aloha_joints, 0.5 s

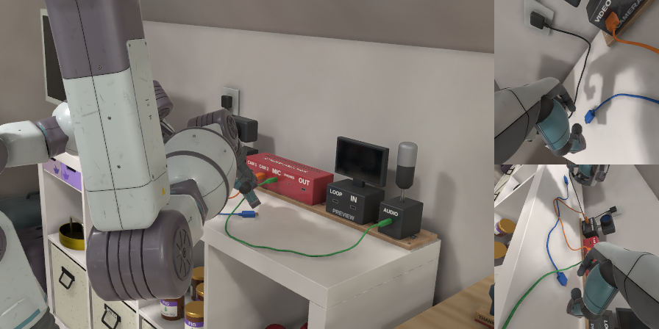R joints 11 12 -30 111 -10 -56 -22, 576 -44 44, 45 -36 -82, 67 74 4, 18, tips 24 32 133, 26 85 136, 9 54 93. L joints 18 14 -6 99 -30 -77 15, 624 412 45, -14 55 -82, -95 -30 -4, 17, tips 24 -32 134, 25 -85 135, 9 -54 93. Torso joints 545. Camera -396 -849 493, 73 63 -28, 66 -75 3
[0.306, 0.248, -0.108, 1.719, -0.515, -1.336, 0.262, 0.15, 0.024, -0.032, 0.134, 0.025, -0.085, 0.135, 0.009, -0.054, 0.093, 0.187, 0.218, -0.524, 1.940, -0.171, -0.973, -0.388, 0.15, 0.024, 0.032, 0.133, 0.026, 0.085, 0.136, 0.009, 0.054, 0.093, 0.545]

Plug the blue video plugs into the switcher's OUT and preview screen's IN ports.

[0.324, 0.230, -0.116, 1.652, -0.555, -1.315, 0.308, 0.15, 0.024, -0.032, 0.134, 0.025, -0.085, 0.135, 0.009, -0.055, 0.092, 0.206, 0.219, -0.551, 1.860, -0.233, -0.932, -0.287, 0.15, 0.024, 0.032, 0.133, 0.026, 0.085, 0.136, 0.009, 0.054, 0.092, 0.545]
